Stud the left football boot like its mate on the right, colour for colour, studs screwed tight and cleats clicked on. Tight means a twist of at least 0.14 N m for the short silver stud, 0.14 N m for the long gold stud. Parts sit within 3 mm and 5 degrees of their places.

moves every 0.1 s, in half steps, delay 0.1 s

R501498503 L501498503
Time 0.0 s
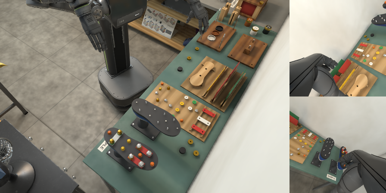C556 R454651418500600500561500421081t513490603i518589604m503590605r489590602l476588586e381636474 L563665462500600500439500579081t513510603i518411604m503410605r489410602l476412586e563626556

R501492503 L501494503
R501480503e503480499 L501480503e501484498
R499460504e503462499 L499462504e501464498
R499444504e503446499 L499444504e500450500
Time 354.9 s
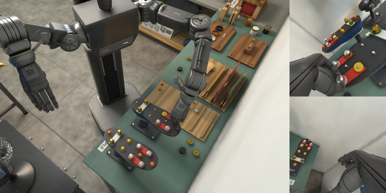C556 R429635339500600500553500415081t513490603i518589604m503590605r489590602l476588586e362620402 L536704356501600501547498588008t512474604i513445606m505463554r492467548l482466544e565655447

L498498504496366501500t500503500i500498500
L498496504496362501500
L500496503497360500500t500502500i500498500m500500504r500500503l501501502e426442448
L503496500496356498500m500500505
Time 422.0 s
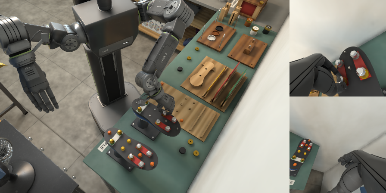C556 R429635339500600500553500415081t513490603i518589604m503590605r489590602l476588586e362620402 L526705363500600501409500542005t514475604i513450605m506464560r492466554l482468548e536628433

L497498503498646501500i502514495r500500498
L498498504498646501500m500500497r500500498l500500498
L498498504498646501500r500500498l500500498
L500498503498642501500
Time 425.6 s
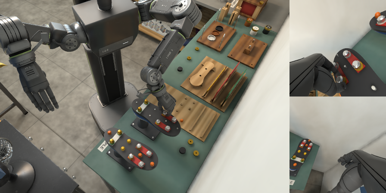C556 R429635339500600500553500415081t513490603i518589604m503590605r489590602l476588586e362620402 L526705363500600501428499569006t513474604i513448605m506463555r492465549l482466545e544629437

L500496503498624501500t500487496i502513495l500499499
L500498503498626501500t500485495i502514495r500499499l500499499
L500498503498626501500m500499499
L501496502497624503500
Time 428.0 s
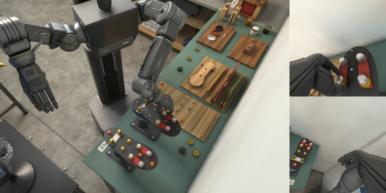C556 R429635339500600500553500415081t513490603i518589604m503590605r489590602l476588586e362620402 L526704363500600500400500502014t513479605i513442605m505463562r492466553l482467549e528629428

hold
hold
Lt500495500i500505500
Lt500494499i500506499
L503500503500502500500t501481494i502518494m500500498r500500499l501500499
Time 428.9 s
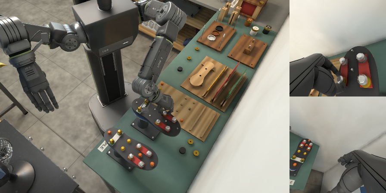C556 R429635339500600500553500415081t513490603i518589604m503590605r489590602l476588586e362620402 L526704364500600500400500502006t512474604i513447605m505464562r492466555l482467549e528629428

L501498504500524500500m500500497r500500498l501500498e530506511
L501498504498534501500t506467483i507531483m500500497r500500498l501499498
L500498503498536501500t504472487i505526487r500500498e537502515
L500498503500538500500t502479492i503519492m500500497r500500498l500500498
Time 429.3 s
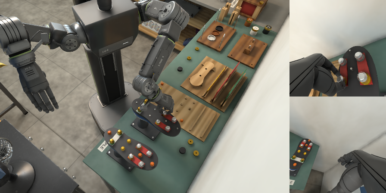C556 R429635339500600500553500415081t513490603i518589604m503590605r489590602l476588586e362620402 L526704364500600500401500513004t513473604i513449604m505463558r492466552l483467547e532629430

L500498503500538500500t500485495i502513495r499500498l500500498
L500498503500538500500t500490497i500510497m500500498r499500498
L500498503500538500500t500493498i498506498m500500498r500500498l500499498
L501498504500538500500t500495499i500505499m500499498r500499498l500499499
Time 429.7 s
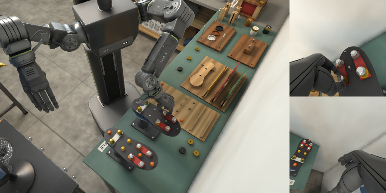C556 R429635339500600500553500415081t513490603i518589604m503590605r489590602l476588586e362620402 L526704364500600500406500535005t514473604i514448605m505463555r492466549l482466544e536628433

L501498504498538501500t499497499i500503499m500499500r500499499
L501498504498538501500m500500501r500499501l500500501
L500500503500538500500t498497499m500500502e540514518
L501500502500538500500t498494498i501507498
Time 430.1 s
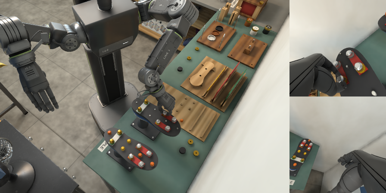C556 R429635339500600500553500415081t513490603i518589604m503590605r489590602l476588586e362620402 L526704364500600500416500554006t515474604i513447605m506463554r492465548l482466544e541627436

L501500502500538500500t498487496i502514495e544522520
L501498502500538500500t500475489i505525488
L503498503500538500500t503464479i508535478
L503498503500536500500t503464479m500500499r500500499l500500499
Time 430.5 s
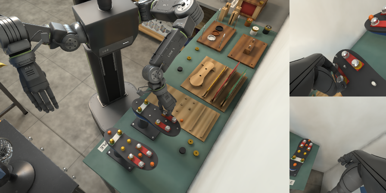C556 R429635339500600500553500415081t513490603i518589604m503590605r489590602l476588586e362620402 L526704364501600500430500571005t515473604i513448604m506463555r492465549l482466544e548630439

L503498503498532501500m500500498r500499498l500499499
L501498502498528501500i508534478
L501498502500528503500t501465479i508535478
L501498502501528502500
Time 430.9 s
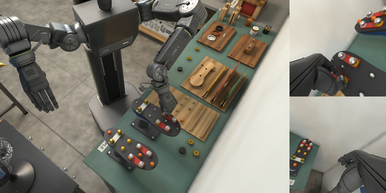C556 R429635339500600500553500415081t513490603i518589604m503590605r489590602l476588586e362620402 L526704364501600500445500583004t516472604i513449604m506463553r492464548l482465543e552631442

L501498502500528500500
L501498502500528500500
L501498502500528500500
L501498502500522500500t499465480
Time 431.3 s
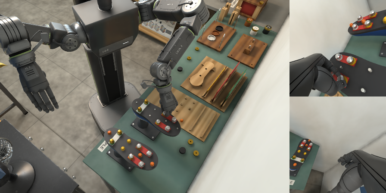C556 R429635339500600500553500415081t513490603i518589604m503590605r489590602l476588586e362620402 L526704364500600500459500591004t517472604i513448604m506463553r492464547l482465543e555632445

L501498502500516500500
L501498502498512501500
L501498502498510501500
L501498502500510500500e503498503
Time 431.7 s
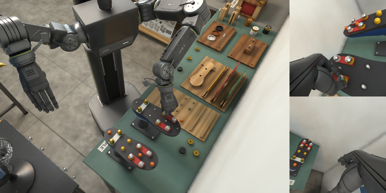C556 R429635339500600500553500415081t513490603i518589604m503590605r489590602l476588586e362620402 L526704364501600500469500595004t517472604i513449604m506463553r492464547l482465543e557633446

L501498502500510500500e501498502
L501498502500516500500e504500505
L501498502500520500500t497465479
L501498502501518502500
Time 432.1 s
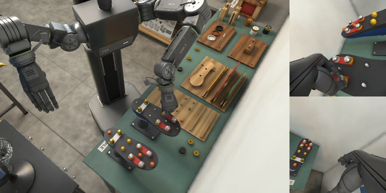C556 R429635339500600500553500415081t513490603i518589604m503590605r489590602l476588586e362620402 L526704364501600500475500597004t517472604i513449604m506463553r492464547l482465543e558633447

L501498502501514502500
L503498500500512500500
L501498502500510500500
L501498502498510501500
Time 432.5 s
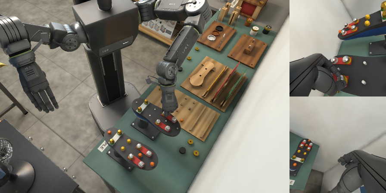C556 R429635339500600500553500415081t513490603i518589604m503590605r489590602l476588586e362620402 L526704364500600500484500599004t516472604i513449604m506463553r492464547l482465543e559634448

L501498502500510500500i507536477
L501498502500516500500
L503498500500520500500
L503498500500520500500
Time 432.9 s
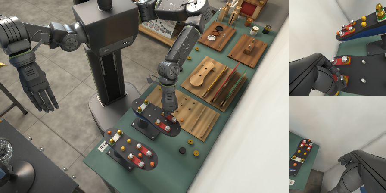C556 R429635339500600500553500415081t513490603i518589604m503590605r489590602l476588586e362620402 L526704364501600500490500600004t516472604i513448604m506463553r492464547l482465543e560634449

L503498500500516500500
L501498502500512500500t496465480
L501498502500510503500
L503498500500510503500
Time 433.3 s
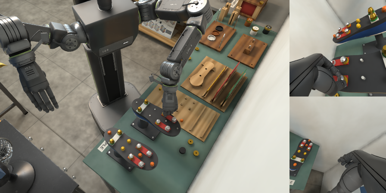C556 R429635339500600500553500415081t513490603i518589604m503590605r489590602l476588586e362620402 L526704364501600500500500600004t516472604i513448604m506463553r492464547l482465543e561636449

L503498500500510500500
L501498502500510500500
L501498502500510500500
L501498502500510500500
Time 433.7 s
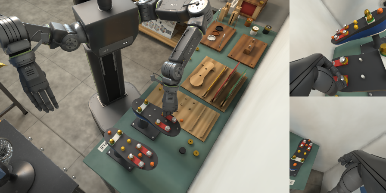C556 R429635339500600500553500415081t513490603i518589604m503590605r489590602l476588586e362620402 L526704364500600500506500600004t516472604i513448604m506463553r492464547l482465543e562637450

L501498502500510500500
L501498502500510500500
L501498502500510500500t495465479i507536476
L500498500500516500500
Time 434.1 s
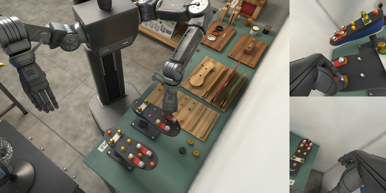C556 R429635339500600500553500415081t513490603i518589604m503590605r489590602l476588586e362620402 L526704364500600500511500599004t516472604i513448604m506463553r492464547l482465543e563637450

L502498499500520500500e506512500
L503498500500520500500
L503498500500516500500
L503498500500512500500
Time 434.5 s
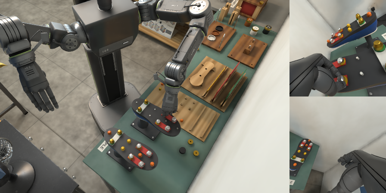C556 R429635339500600500553500415081t513490603i518589604m503590605r489590602l476588586e362620402 L526704364501600500520500598004t514472604i513449604m506463553r492464547l482465543e563639451

L503498500501510502500
L503498500501510502500
L501500502500500500500
hold
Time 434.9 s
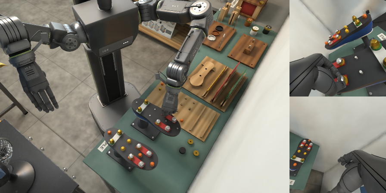C556 R429635339500600500553500415081t513490603i518589604m503590605r489590602l476588586e362620402 L526704364500600500526500596004t514472604i513448604m506463553r492464547l482465543e564641451

hold
hold
hold
L501500502500500500500
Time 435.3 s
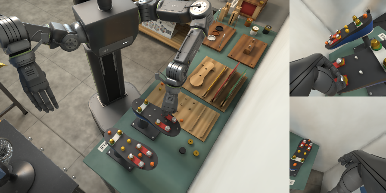C556 R429635339500600500553500415081t513490603i518589604m503590605r489590602l476588586e362620402 L526704364501600500525500597004t514472604i513448604m506463553r492464547l482465543e564640451

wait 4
Lt496479491i504522490
Lt499498499i500502499
Lt500501500i500499500
Lt499501500i500498500
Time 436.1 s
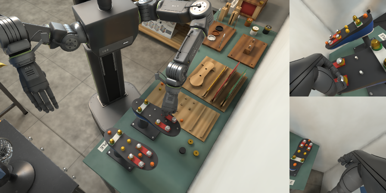C556 R429635339500600500553500415081t513490603i518589604m503590605r489590602l476588586e362620402 L526704364501600500525500597006t515474604i513448604m506463553r492464547l482465543e564640451

Lt499501500i500498500
Lt499501500i500498500
Lt499503499i500497500
Li500499500
L500498503500482500500
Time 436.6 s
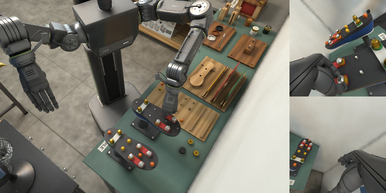C556 R429635339500600500553500415081t513490603i518589604m503590605r489590602l476588586e362620402 L526705363501600500525500597010t515477604i513444605m506463553r492464547l482465543e564640451

L500498503500444500500t499502501i500500501m500501504r500500503l500501501
L500498503500408500500i500499501m500500505r500502505l501502503
L500496503499386498500t499501501i500498500m500500506r500501503l500501503
L501496502499376498500r500502503l500501504e433464447
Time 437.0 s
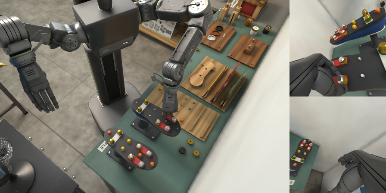C556 R429635339500600500553500415081t513490603i518589604m503590605r489590602l476588586e362620402 L526705364500600501500499600014t514480604i513443605m506463556r492465550l482466545e561636449

L501496502497372497500t499500500i500499500m500500504r500502503
L501492502497388497500l501501503
L500484503497420497500r500500502l500500501
L501476502499450498500l500500501e463486479
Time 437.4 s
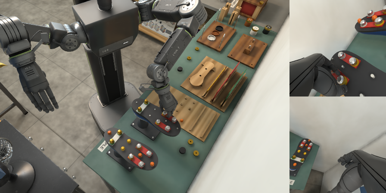C556 R429635339500600500553500415081t513490603i518589604m503590605r489590602l476588586e362620402 L526705364500600501436499577015t513480604i513442605m506463561r492467554l482467549e550631440

L506470500497468500500l500500501
L510470496499472498500
L515480493500470500500
L522490486500464500500e475504480
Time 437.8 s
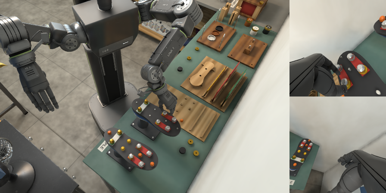C556 R429635339500600500553500415081t513490603i518589604m503590605r489590602l476588586e362620402 L527700363500600500419500558015t513480604i513442605m506463562r492467555l482467550e545629438

L528496481500460500500e465502475
L534498478500458500500e461504473
L534496478500460500500e465510472
L531498481499464498500e469516474
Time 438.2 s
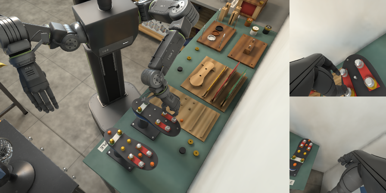C556 R429635339500600500553500415081t513490603i518589604m503590605r489590602l476588586e362620402 L531699360500600500408500539015t513480604i513442605m506463562r492467555l482467550e541629434

L524502488499470498500e475516477
L516508491499476498500e477516480
L510516496500480500500e481518482
L506522498500484500500
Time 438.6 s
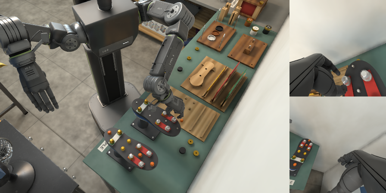C556 R429635339500600500553500415081t513490603i518589604m503590605r489590602l476588586e362620402 L535700357500600500402500521015t513480604i513442605m506463562r492467555l482467550e536631431

L503524500500486500500
L503520503499490498500
L501512504
hold
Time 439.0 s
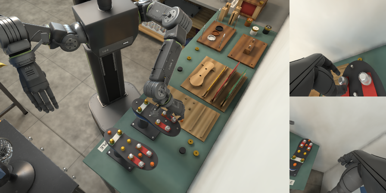C556 R429635339500600500553500415081t513490603i518589604m503590605r489590602l476588586e362620402 L536703356500600500401500513015t513480604i513442605m506463562r492467555l482467550e534634428

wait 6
L501500504
hold
hold
hold
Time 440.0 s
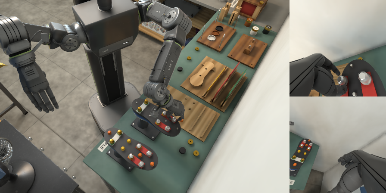C556 R429635339500600500553500415081t513490603i518589604m503590605r489590602l476588586e362620402 L536704356500600500401500512015t513480604i513442605m506463562r492467555l482467550e534635428

Lt500496500i500505500
hold
Lt500496500
L500498503500502500500t500495499i500505499
Lt502483495i503517494m500500498r500499499l500500498
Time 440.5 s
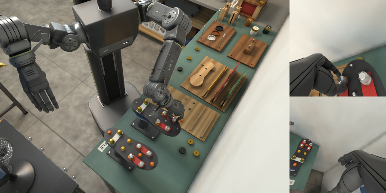C556 R429635339500600500553500415081t513490603i518589604m503590605r489590602l476588586e362620402 L536704356500600500401500512009t513476604i513446605m506463562r492467555l482467550e534635428

L501498502500504500500t503472488i505527487m500500497r500500497l501500498
L501498502498514501500t503472487i505526486
L501498502498526501500t503474489i504524488m500500497r500500498l501499498
L501496504500534500500t502478491i503520491r500500498
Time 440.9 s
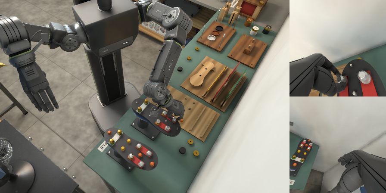C556 R429635339500600500553500415081t513490603i518589604m503590605r489590602l476588586e362620402 L536705356500600500401500517004t513473604i513450604m506463559r492466552l483467548e535634429

L501496504500536500500t502482494i503516494m500500497r500500498l500500498
L500498503500538500500t501487496i501512496r500500498l500500498
L501498502500538500500t500491497i498508497m500500497r500500498
L501498502500538500500t500493498i499506498r500500498l500500498
